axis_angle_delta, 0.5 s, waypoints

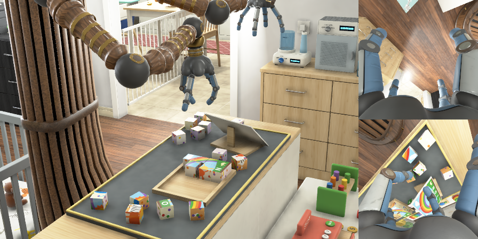R 523 45 149, 9 -1 -100, 99 -5 9, 48, tips 0 -33 179, 146 0 157, -1 34 179, -144 0 159. L 574 756 289, 0 0 -100, 0 -100 0, 195, tips 0 110 179, 110 0 179, 0 -110 179, -110 0 179. Base. Camera 1180 -1656 801, -38 85 -37, 92 39 -4

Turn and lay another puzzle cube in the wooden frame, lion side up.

right position: -3.5 10.3 -6.8; rotation: 0.16 0.96 0.22 5.0; gripper: 4.8; thumb: 0.0 0.0 -0.1; index: 0.0 0.0 0.0; middle: 0.0 0.0 0.0; ring: -0.2 0.0 -0.2
left position: 0.0 0.0 0.0; rotation: -0.39 0.92 0.06 0.1
base: 0.0 0.0 0.0
